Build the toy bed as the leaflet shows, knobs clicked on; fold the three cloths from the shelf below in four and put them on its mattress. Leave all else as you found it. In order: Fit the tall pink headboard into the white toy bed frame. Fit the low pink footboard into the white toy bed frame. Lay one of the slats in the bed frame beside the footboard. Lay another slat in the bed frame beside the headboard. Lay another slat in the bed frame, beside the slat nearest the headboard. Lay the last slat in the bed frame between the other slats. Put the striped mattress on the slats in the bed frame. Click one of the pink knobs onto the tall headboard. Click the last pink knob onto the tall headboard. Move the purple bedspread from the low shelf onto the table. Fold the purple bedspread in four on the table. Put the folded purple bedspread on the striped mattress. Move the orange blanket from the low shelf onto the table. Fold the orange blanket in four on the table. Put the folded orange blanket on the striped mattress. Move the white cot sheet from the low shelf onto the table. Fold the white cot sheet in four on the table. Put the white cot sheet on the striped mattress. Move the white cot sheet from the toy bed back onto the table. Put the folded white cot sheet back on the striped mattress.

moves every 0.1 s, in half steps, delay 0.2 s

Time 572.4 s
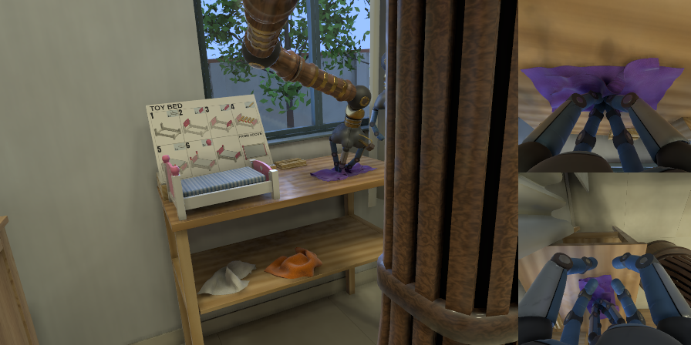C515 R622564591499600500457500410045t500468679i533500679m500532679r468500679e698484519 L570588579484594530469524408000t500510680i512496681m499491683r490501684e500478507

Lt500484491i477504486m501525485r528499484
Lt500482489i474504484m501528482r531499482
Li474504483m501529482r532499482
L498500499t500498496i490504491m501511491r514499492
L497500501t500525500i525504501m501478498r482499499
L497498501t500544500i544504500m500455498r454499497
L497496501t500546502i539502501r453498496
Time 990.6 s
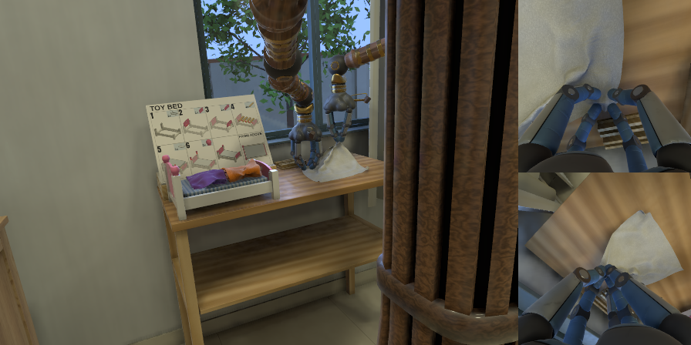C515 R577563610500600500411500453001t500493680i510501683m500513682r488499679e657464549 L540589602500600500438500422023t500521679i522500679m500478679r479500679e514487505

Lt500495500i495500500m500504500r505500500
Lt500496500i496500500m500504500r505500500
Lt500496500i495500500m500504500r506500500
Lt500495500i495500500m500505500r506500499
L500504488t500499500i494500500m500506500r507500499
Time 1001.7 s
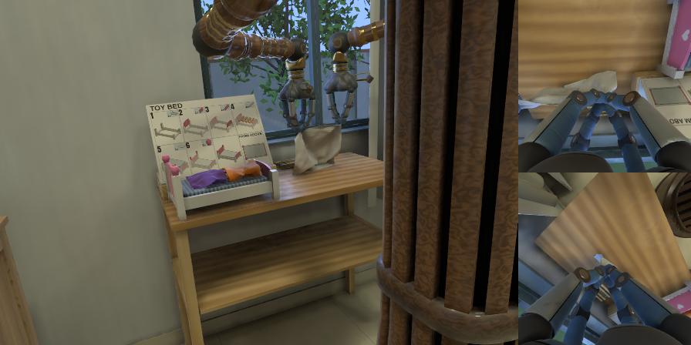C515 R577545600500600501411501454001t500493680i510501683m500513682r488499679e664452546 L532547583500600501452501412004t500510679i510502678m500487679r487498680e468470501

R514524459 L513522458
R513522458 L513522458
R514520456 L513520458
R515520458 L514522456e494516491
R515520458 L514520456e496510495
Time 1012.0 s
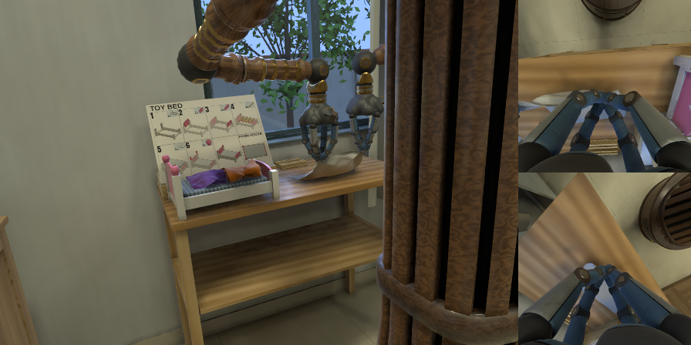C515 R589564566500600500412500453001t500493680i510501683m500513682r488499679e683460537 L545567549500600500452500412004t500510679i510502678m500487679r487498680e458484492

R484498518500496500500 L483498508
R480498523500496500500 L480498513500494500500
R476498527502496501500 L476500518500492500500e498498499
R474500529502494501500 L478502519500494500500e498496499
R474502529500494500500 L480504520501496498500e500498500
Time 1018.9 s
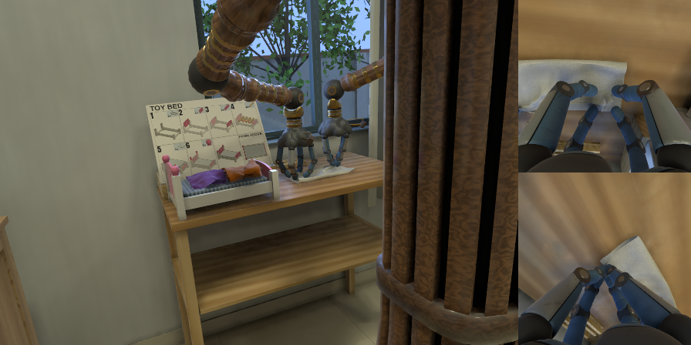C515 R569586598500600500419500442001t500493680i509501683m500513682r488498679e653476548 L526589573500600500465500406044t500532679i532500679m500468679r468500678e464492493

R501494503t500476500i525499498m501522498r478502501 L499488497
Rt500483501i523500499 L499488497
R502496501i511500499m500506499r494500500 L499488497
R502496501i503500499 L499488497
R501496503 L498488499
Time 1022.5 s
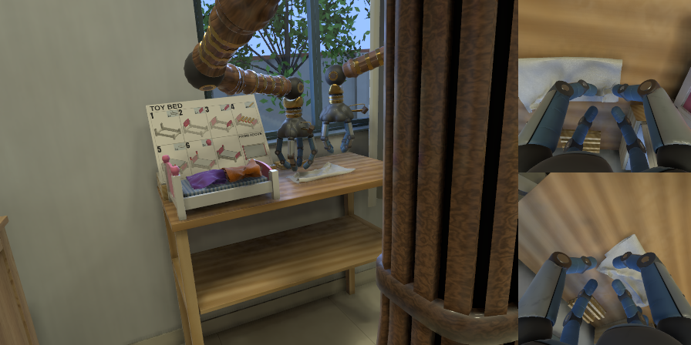C515 R571573600500600500419500442048t500466679i534500678m500535678r466500678e657469548 L527580573500600500465500406047t500533679i533500679m500467679r467500678e462489493

R534484495 L507486500508500503500t500516500i517500500m500483500r483500500e503488507
R539482494 L509484501508500503500
R542482494 L512486503508500503500
R542480494 L513488506510498504500
R540480493 L517492506508500505500
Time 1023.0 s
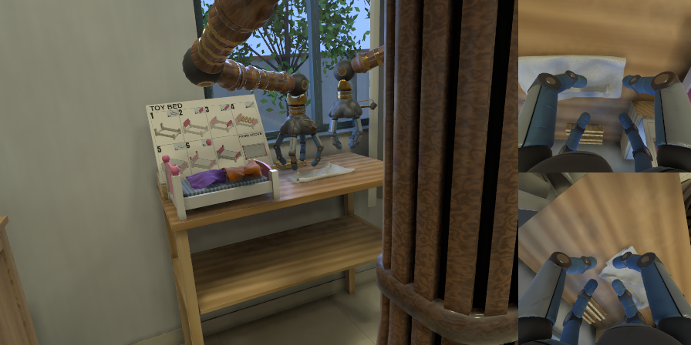C515 R581569599500600500419500442048t500466679i534500678m500535678r466500678e664465546 L529577574497600507465505406096t500558679i558500679m500442679r442500679e461486493

R542482494 L519496507508500505500
R540482493e523486491 L520498510508500503500
R541482491 L520498510508500503500
R540482490 L518498509510500504500
R541484488 L520498510510500504500
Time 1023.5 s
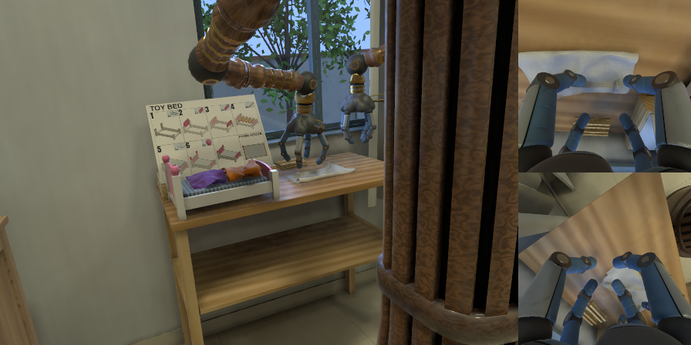C515 R592564598500600500419500442048t500466679i534500678m500535678r466500678e674462542 L534575577494599514465511407098t500559679i559500679m500441679r441500678e464486495

R540484485 L520498510510498504500
R541484484 L521500508510498504500e526496512
R540486483 L521500508510500504500
R541486484 L520496510510500504500
R540486483 L520498510508500503500
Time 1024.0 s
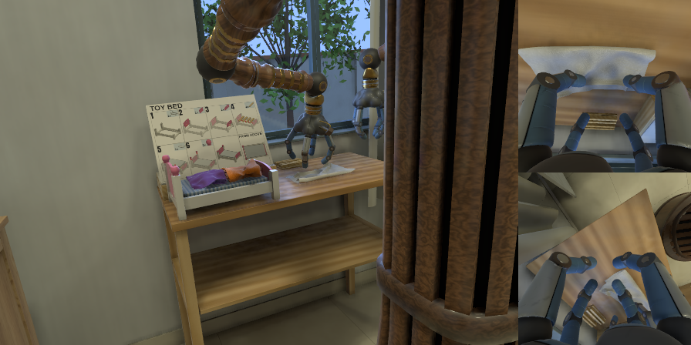C515 R604560594500600500419500442048t500466679i534500678m500535678r466500678e684458536 L540576581489597522466517408098t500559679i559500679m500441679r441500678e469485498

R540486483e526488481 L520498510508500503500
R534488484 L516498508507500504500
R527488487 L513498506507500504500
R519490489 L510498504506500502500
R514494493 L506498502504500500500
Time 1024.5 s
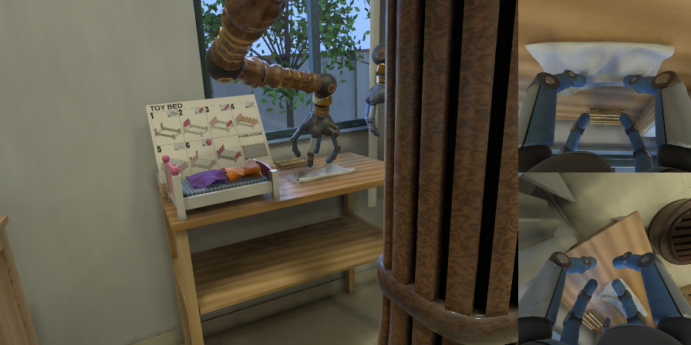C515 R614558591500600500419500442048t500466679i534500678m500535678r466500678e693455530 L544576584486595528465522409098t500559679i559500679m500441679r441500678e475485500

R506496494 L503498499
hold
hold
hold
L499502497
L499506497
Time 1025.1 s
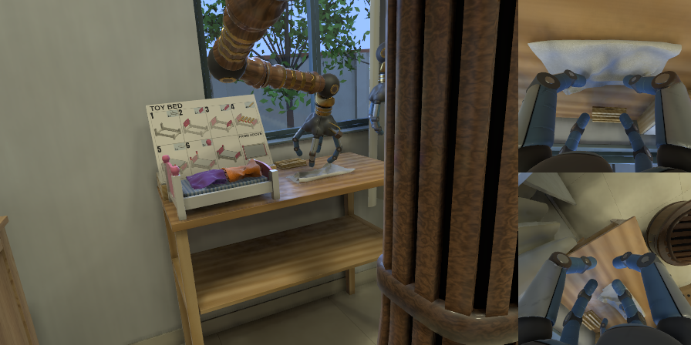C515 R617556589500600500419500442048t500466679i534500678m500535678r466500678e696454527 L546576586485594531465524410098t500559679i559500679m500441679r441500678e476485500

L499512497e512502503
L499516497
L499518497
L499522497
L499520497
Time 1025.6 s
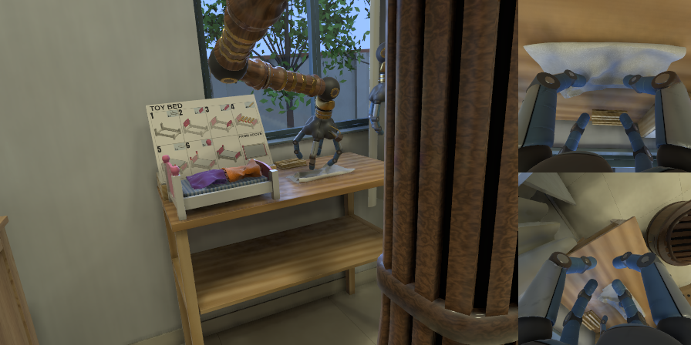C515 R617556589500600500419500442048t500466679i534500678m500535678r466500678e696454527 L546578586485594531465524410098t500559679i559500679m500441679r441500678e477486500

L499516497
L498512499
L498508499
L499504497
hold
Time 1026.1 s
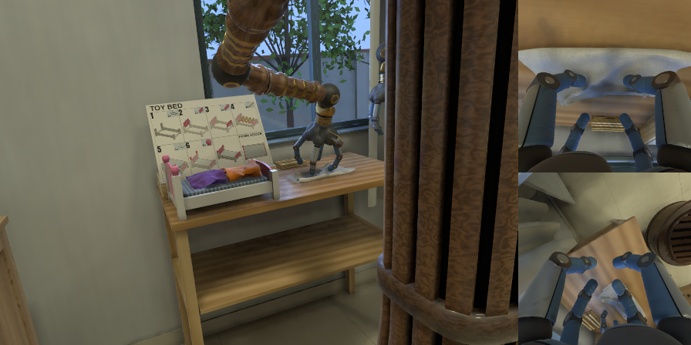C515 R617556589500600500419500442048t500466679i534500678m500535678r466500678e696454528 L546584586485594531465524410098t500559679i559500679m500441679r441500678e479489500

hold
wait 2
L497502498
L498504499
L498504499
L498504499
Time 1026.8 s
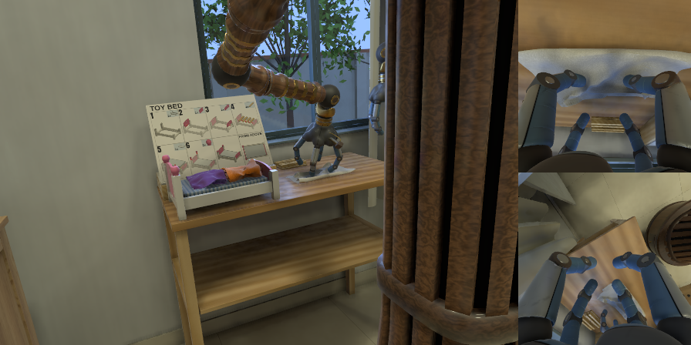C515 R617556589500600500419500442048t500466679i534500678m500535678r466500678e696454528 L546585586485594531465524410098t500559679i559500679m500441679r441500678e479490500

hold
hold
R498498499
hold
hold
hold
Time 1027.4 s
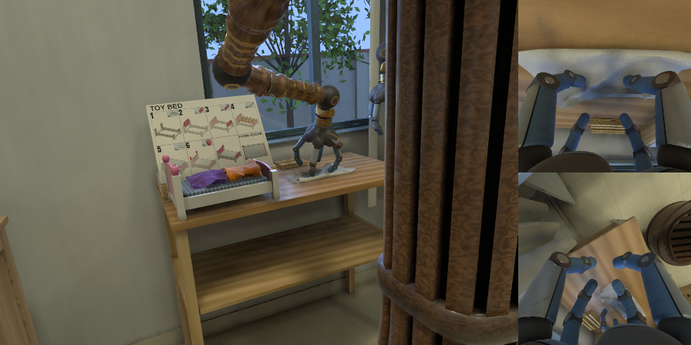C515 R617556589500600500419500442048t500466679i534500678m500535678r466500678e696454528 L546585586486594530465524409097t500558679i558500679m500441679r441500678e479490500

Lt500496500i495500500m500506499r504500500
L499504497m500506500
L500506496t500496500i495500500r504500500
L502504494t500496500i495500500m500505500r504500500
L502506494i495501500m500505500r504500500
L502506494t500496501i495501500m500505500r504500500
L502506494i495501500m500505500r504500500
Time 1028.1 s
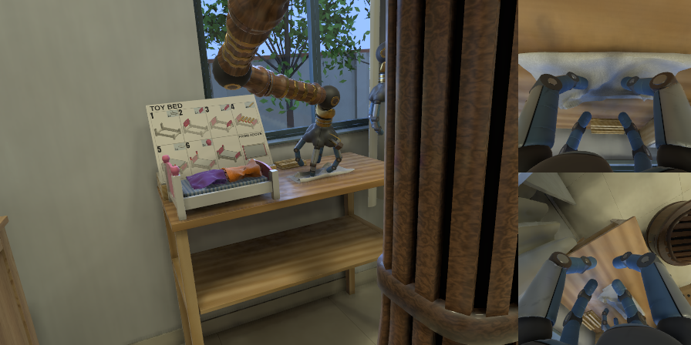C515 R617556589500600500419500442048t500466679i534500678m500535678r466500678e696454528 L546586585485594530465524409087t500554678i553499679m500447679r445500678e479490500

L502506494t500497501i496501500m500505500r504500500
L502506494t500496500i496500500m500505500r504500500
Lt500496500i496500500m500505500r504500500
L503506495t500497501i496500501m500505500r504500501
L502506494t500497501i496500501m500505500r504500501
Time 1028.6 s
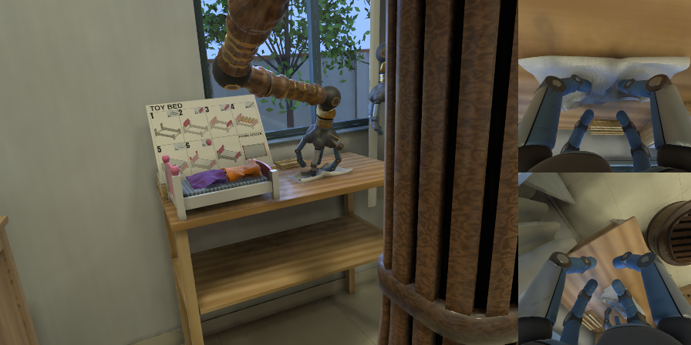C515 R617556589500600500419500442048t500466679i534500678m500535678r466500678e696454528 L546586584485594530465523409073t500547678i546500679m500455679r451500678e479491499

L502506494t500497501i496501500m500505500r505500500
L502506494t500497501i495501500m500505500r506500500
L502506494t500497501i495501500m500505500r506500500
L500506496t500497501i496501500m500505500r505500500
L500506496t500497501i496501500m500505500r506500500
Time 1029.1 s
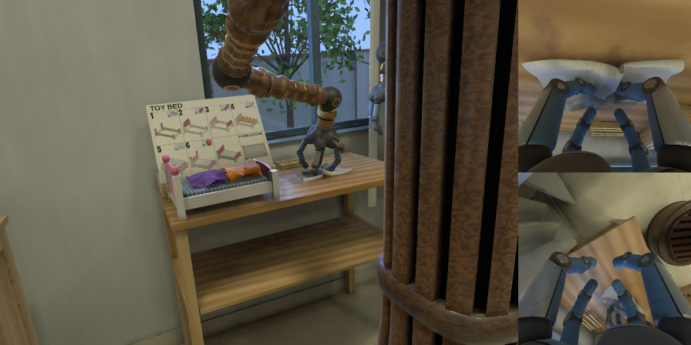C515 R617556589500600500419500442048t500466679i534500678m500535678r466500678e696454528 L547587583485594530465524409055t500538678i538499679m500463679r459500679e479491499

L500506496t500497501i496501501m500505500r506500500
L502506494t500497501i496501501m500506500r506500500
L502506494t500497501i496501501m500506500r506500500
L500508493t500497501i495501500m500506500r506500500
Lt500497501i495501500m500506500r506500500
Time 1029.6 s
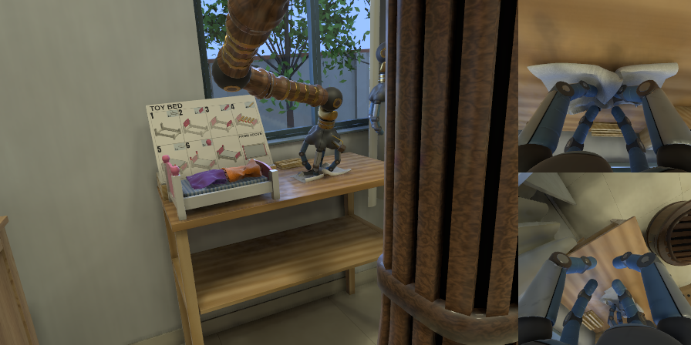C515 R617556589500600500419500442048t500466679i534500678m500535678r466500678e696454528 L548587582485594530465524409042t500531678i531499679m500469679r467500679e479492499

L502506494t500497501i496501500m500506499r506500499
L502506494t500497501i496501500m500506499r506500499
L502506494t500497501i496501501m500506500r506500500
L502506494t500498501i496501501m500505500r505500500
L502506494t500497501i496501501m500505500r505500500
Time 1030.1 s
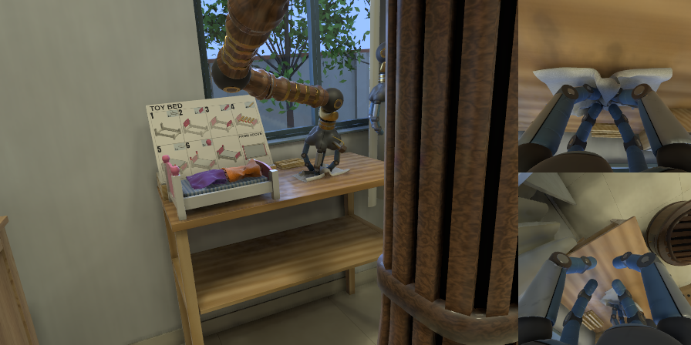C515 R617556589500600500419500442048t500466679i534500678m500535678r466500678e696454528 L548588581485594531465524410022t500521678i522499678m500479679r476500679e479492499

L502506494t500497501i496501500m500506499r506500499
L500508493t500497501i496501500m500506499r506500499
L500508493t500497501i496501500m500506499r506500499
Lt500497501i496502500m500506499r506500500
L502508494t500496501i495502500m500502499
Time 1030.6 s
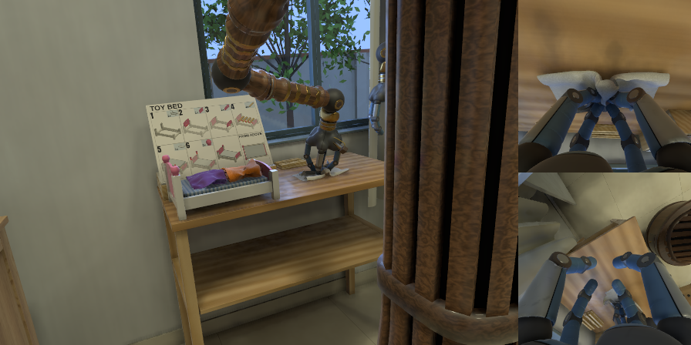C515 R617556589500600500419500442048t500466679i534500678m500535678r466500678e696454528 L549588580485594531465524410009t500514678i515498679m500485679r483500679e478493498

L502508494t500499500i498502499m500505498r504501498
L502508494t500492495i486502492m501517491r516501491
Lt500484490i475503484m501529483r527501483
Lt500479487i468502479m501536477r534501478
Lm501535477
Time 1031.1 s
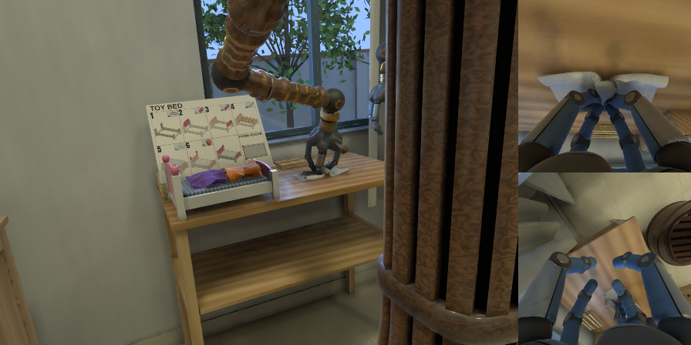C515 R617556589500600500419500442048t500466679i534500678m500535678r466500678e696454528 L549588580485594531465525410007t500512679i514497680m499485681r484499681e478493498

L499506494r533501478
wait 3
L499504494
L499500494
L500494496
L499488497
L499482497t500481488i472501481m501531479r530500480
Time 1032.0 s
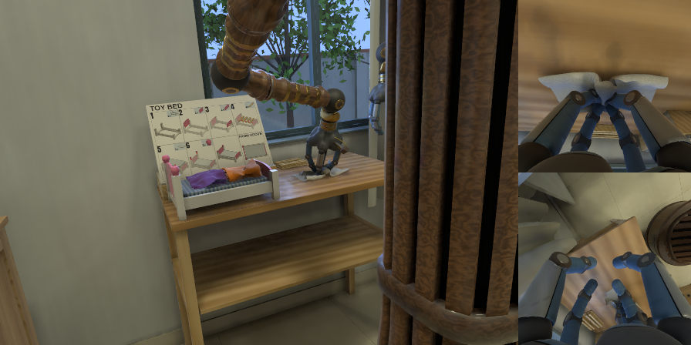C515 R617557590500600500419500442048t500466679i534500678m500535678r466500678e696454528 L549588579486594531465525410005t500512679i513499680m499487681r485499680e478493498

L499478497t500487492i480501488m501522486r522500487
L499478497t500490494i484501491m501518489r518500490
L498478499
L498476499
L499476497
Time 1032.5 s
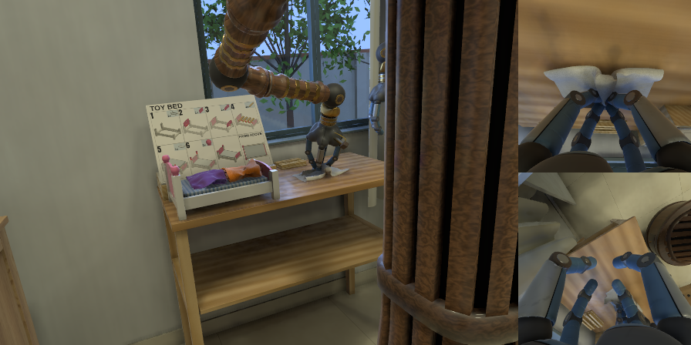C515 R617556589500600500419500442048t500466679i534500678m500535678r466500678e696454528 L549583579486594531465524410006t500512679i514499680m499487681r485500681e477491498

L499478497e503484507
L499480497
L498480499
L498482499
L499486497
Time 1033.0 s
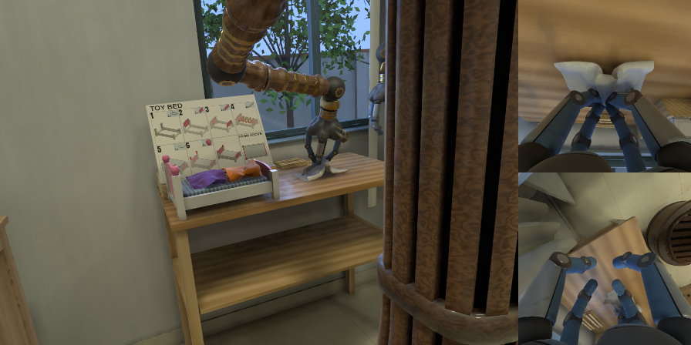C515 R617556590500600500419500442048t500466679i534500678m500535678r466500678e696454528 L549578579486594531465524410006t500512679i514499680m499487681r485500681e476488499

L499492497
hold
hold
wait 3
L499492497
L499488497
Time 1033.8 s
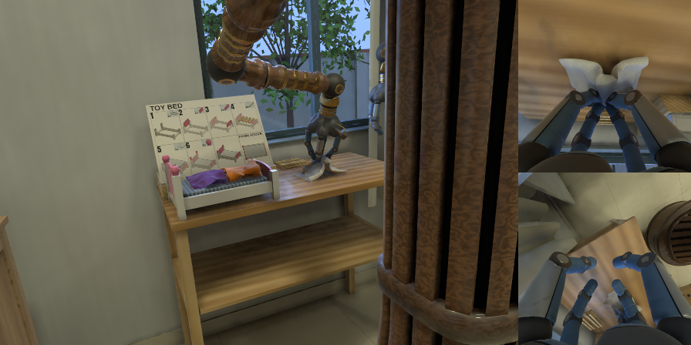C515 R617556590500600500419500442048t500466679i534500678m500535678r466500678e696454528 L549575579485594531465524410006t500512679i514499680m499487681r485500681e475486500

L498482496
L498480496
L499474497
L501470498
L501466498
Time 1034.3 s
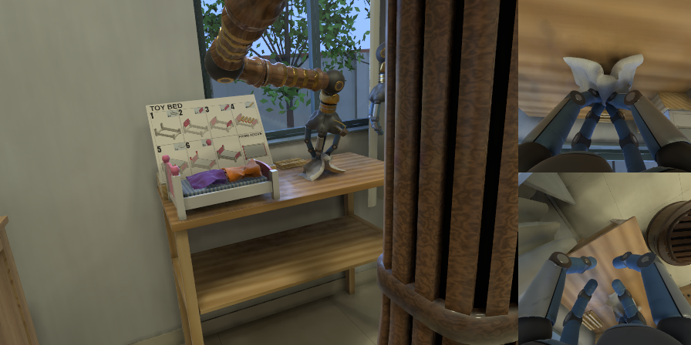C515 R617556590500600500419500442048t500466679i534500678m500535678r466500678e696454528 L549573579485594531465524410006t500512679i514499680m499487681r485500681e474485500

L499466497e503480507
L498468496
L498468496
L498468496
L498468496500502500500
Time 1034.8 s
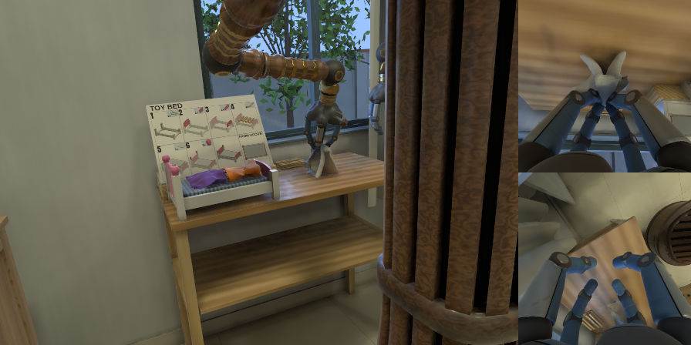C515 R617556590500600500419500442048t500466679i534500678m500535678r466500678e696454528 L549564579485594531465524410006t500512679i514499680m499487681r485500681e473481500

L498468496500504500500
L496468495500504500500
L497468493500506500500e495478504
L496468495500506500500e493478503
L494468494500504500500
